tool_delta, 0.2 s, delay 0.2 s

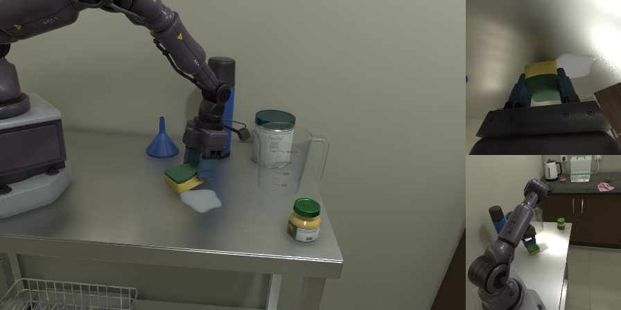R -53 387 733, -18 97 -14, 63 0 -77, 46. Camera 1292, 3 43 90, 100 -7 0

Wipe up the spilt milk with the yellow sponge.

R521526519500500503498
